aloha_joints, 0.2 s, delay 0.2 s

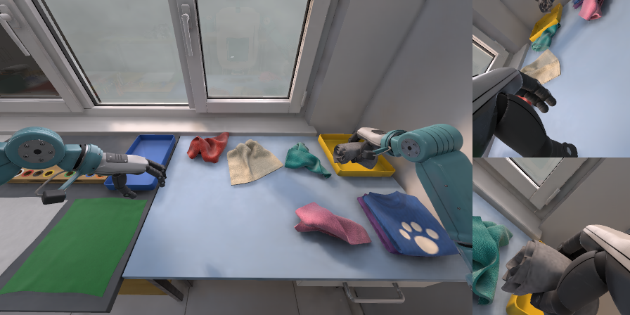R joints 44 42 -8 102 32 -72 19, 645 -386 842, 26 -2 -97, 96 -8 26, 25, tips 15 22 124, 21 62 126, 4 62 125. L joints 80 72 -66 115 97 -53 -23, 504 245 839, 5 -7 -100, -50 86 -8, 60, tips 15 -9 124, 21 -84 125, 4 -84 125. Torso joints 163. Base. Head 0 43. Camera 217 0 1219, 73 0 -68, 0 -100 0
[1.391, 1.256, -1.161, 2.015, 1.693, -0.917, -0.401, 0.63, 0.015, -0.009, 0.124, 0.021, -0.084, 0.125, 0.004, -0.084, 0.125, 0.774, 0.735, -0.144, 1.785, 0.558, -1.260, 0.334, 0.26, 0.015, 0.022, 0.124, 0.021, 0.062, 0.126, 0.004, 0.062, 0.125, 0.163, 0.000, 0.000, 0.000, 0.001, 0.749]

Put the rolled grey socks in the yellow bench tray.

[1.390, 1.256, -1.161, 2.014, 1.693, -0.918, -0.401, 0.62, 0.015, -0.009, 0.124, 0.021, -0.084, 0.125, 0.004, -0.084, 0.125, 0.851, 0.714, -0.167, 1.618, 0.553, -1.199, 0.281, 0.24, 0.015, 0.023, 0.124, 0.021, 0.060, 0.125, 0.004, 0.062, 0.124, 0.163, 0.000, 0.000, 0.000, 0.001, 0.749]
